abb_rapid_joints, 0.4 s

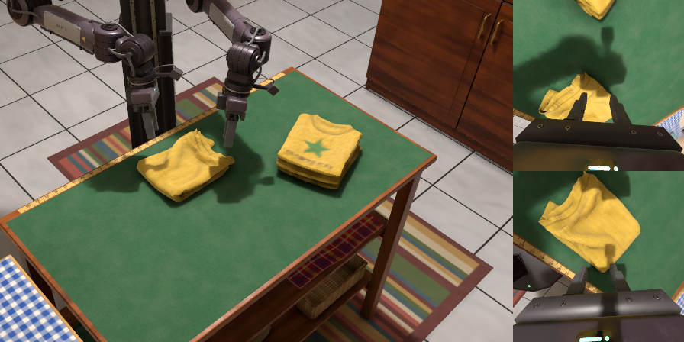R joints 6 12 -50 100 -15 -78 -19, 396 31 107, 29 12 -95, 96 -10 27, 41. L joints -9 -10 24 106 -54 -77 -63, 435 222 110, 29 -17 -94, 96 -1 30, 42. Torso joints 895. Base. Camera 1610 131 1121, -72 10 -69, 9 99 6
T_ROB_R: MoveAbsJ [5.6,12.2,-49.6,100.1,-15.2,-77.9,-18.6], vmax, fine, tool0;
T_ROB_R: g_MoveTo 41.4;
T_ROB_L: MoveAbsJ [-8.8,-10.3,23.7,105.6,-54.4,-76.5,-63.1], vmax, fine, tool0;
T_ROB_L: g_MoveTo 41.7;
Set_torso [895.0];
Set_base [0.0,0.0,0.0];

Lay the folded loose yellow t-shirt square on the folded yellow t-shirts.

T_ROB_R: MoveAbsJ [4.1,4.5,-34.3,94.9,-31.7,-78.4,-33.1], vmax, fine, tool0;
T_ROB_R: g_MoveTo 45.4;
T_ROB_L: MoveAbsJ [-8.7,-8.3,17.5,105.4,-43.5,-81.1,-53.7], vmax, fine, tool0;
T_ROB_L: g_MoveTo 45.7;
Set_base [-0.1,0.0,0.0];
